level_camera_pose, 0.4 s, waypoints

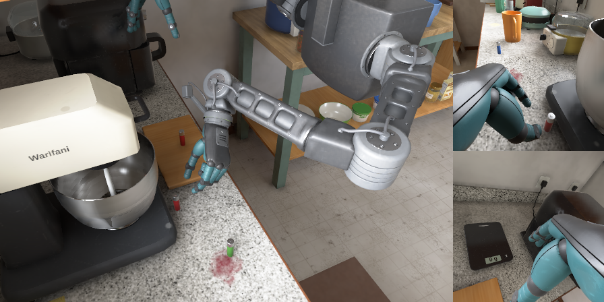R -175 366 820, -4 99 -16, -94 2 33, 96, tips 15 -12 123, 21 106 124, 4 106 125, -13 107 122. L -76 594 543, -53 82 -24, -42 -1 91, 19, tips 15 -23 124, 15 -71 125, 6 -44 74, -10 -41 66. Camera 669, 0 68 73, 100 0 0
R456591455496599484406502533096t500500500i500500500m500500500r500500500 L481649386447582476458499591019t500500500i500500500m500500500r500500500

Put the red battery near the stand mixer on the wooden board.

L472657381447581476458499591020t500501501
